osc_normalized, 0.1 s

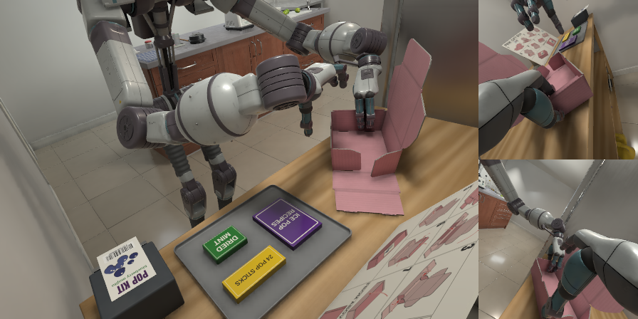R 703 32 1048, -10 49 -86, -8 86 50, 119, tips 21 -21 148, 30 136 150, 6 137 151. L 704 245 914, 14 -6 -99, -53 84 -13, 4, tips 23 -48 152, 30 -72 154, 6 -72 154. Base. Camera 1120 -558 1363, -68 49 -54, 65 75 -14

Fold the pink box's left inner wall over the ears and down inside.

[-0.015, 0.039, 0.009, -0.001, -0.093, 0.060, -1.00, 0.000, 0.000, 0.000, 0.000, 0.007, -0.002, 0.000, 0.012, -0.003, 0.016, 0.000, 0.000, 0.000, 0.000, 0.000, 1.00, 0.000, 0.000, 0.000, 0.000, 0.000, 0.000, 0.000, 0.000, 0.000, 0.000, 0.000, 0.000]
